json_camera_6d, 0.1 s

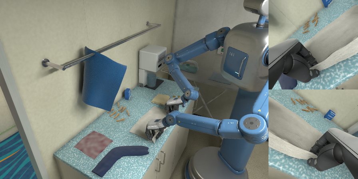R 308 218 1625, -4 86 51, -82 -32 48, 7, tips 21 51 178, 30 79 180, 6 80 178, -18 75 173, -40 75 155. L 151 340 1416, -3 85 52, 82 32 -47, 7, tips 22 -48 178, 30 -75 179, 5 -79 178, -17 -74 173, -39 -74 155. Camera 1034, 0 -86 -51
{"right": {"position": [0.308, 0.218, 1.625], "rotation": [-0.573, 0.398, -0.716, -0.818, -0.321, 0.477], "gripper": 0.007, "thumb": [0.021, 0.051, 0.178], "index": [0.030, 0.079, 0.180], "middle": [0.006, 0.080, 0.178], "ring": [-0.018, 0.075, 0.173], "little": [-0.040, 0.075, 0.155]}, "left": {"position": [0.151, 0.340, 1.416], "rotation": [0.565, -0.412, 0.715, 0.825, 0.317, -0.469], "gripper": 0.007, "thumb": [0.022, -0.048, 0.178], "index": [0.030, -0.075, 0.179], "middle": [0.005, -0.079, 0.178], "ring": [-0.017, -0.074, 0.173], "little": [-0.039, -0.074, 0.155]}}

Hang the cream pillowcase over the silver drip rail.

{"right": {"position": [0.309, 0.220, 1.626], "rotation": [-0.573, 0.401, -0.715, -0.819, -0.315, 0.479], "gripper": 0.000, "thumb": [0.021, 0.057, 0.176], "index": [0.030, 0.077, 0.178], "middle": [0.006, 0.075, 0.178], "ring": [-0.018, 0.070, 0.172], "little": [-0.039, 0.074, 0.155]}, "left": {"position": [0.152, 0.342, 1.416], "rotation": [0.565, -0.413, 0.715, 0.825, 0.314, -0.470], "gripper": 0.000, "thumb": [0.021, -0.052, 0.176], "index": [0.030, -0.074, 0.178], "middle": [0.005, -0.073, 0.177], "ring": [-0.017, -0.071, 0.173], "little": [-0.039, -0.073, 0.155]}}
